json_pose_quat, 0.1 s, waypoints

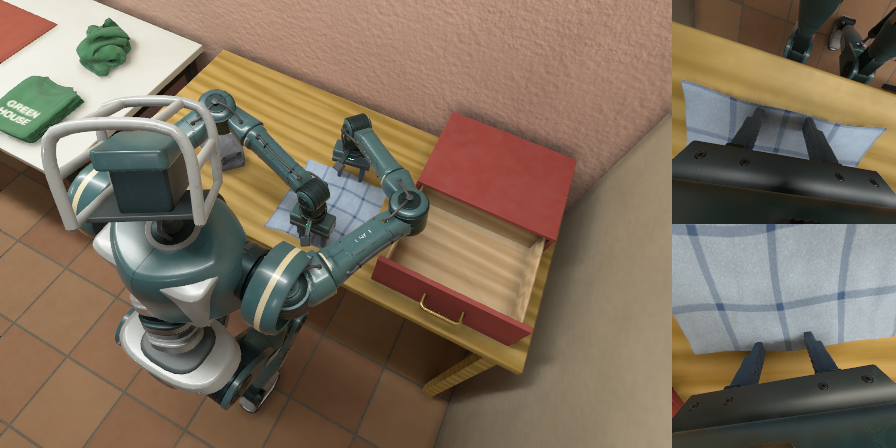R 530 -148 813, 1 0 -100, -17 99 0, 54. L 284 -154 814, -2 -1 -100, -7 100 -1, 55. Base. Camera -179 -403 1801, 47 19 -86, 46 -89 6
{"right": {"position": [0.530, -0.148, 0.813], "rotation": [0.003, -0.085, 0.996, 0.000], "gripper": 0.054}, "left": {"position": [0.284, -0.154, 0.814], "rotation": [0.011, 0.033, -0.999, 0.005], "gripper": 0.055}, "base": [0.000, 0.000, 0.000]}

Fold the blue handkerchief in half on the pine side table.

{"right": {"position": [0.530, -0.149, 0.808], "rotation": [-0.003, -0.080, 0.997, 0.003]}, "left": {"position": [0.284, -0.154, 0.809], "rotation": [0.014, 0.030, -0.999, 0.005], "gripper": 0.045}, "base": [0.000, -0.001, 0.000]}
